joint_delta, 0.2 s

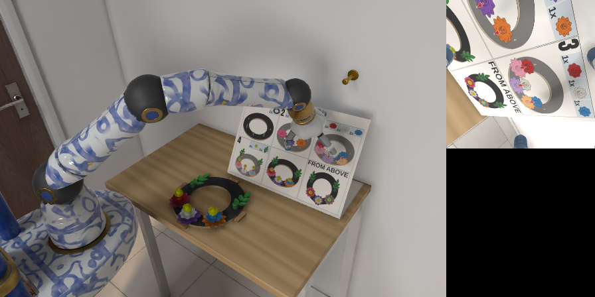R joints 58 47 29 65 7 46 4, 631 -382 221, 59 5 -81, 53 -78 34, 142, tips 0 -82 147, 71 41 147, -71 41 146. Torso joints 516. Base. Camera -163 -756 777, 61 57 -56, 64 -77 -8

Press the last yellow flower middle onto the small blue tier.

R470540481409513512560500t500500501i500501499m500500500 B500500500
